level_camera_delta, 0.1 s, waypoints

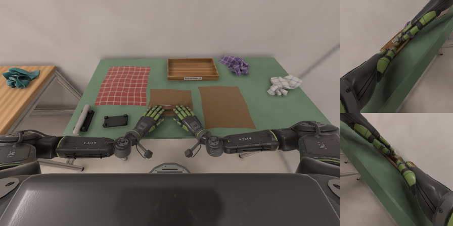R 71 571 279, -23 88 41, -44 -48 76, 29, tips 56 104 74, 27 143 97, 5 153 102, -18 146 97, -40 123 85. L -82 572 276, 23 88 42, -44 48 -76, 29, tips 55 -104 75, 27 -143 97, 5 -153 102, -17 -145 97, -40 -122 85. Base. Head 0 58. Camera 1389, 0 85 53, 100 0 0

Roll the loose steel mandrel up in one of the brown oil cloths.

R500501489499500500499t500500500i500500501m500499502r500497503l501501500 L499502488498501501499t500500500i500501501m500503503r500504504l500500500 B500500500 E504500
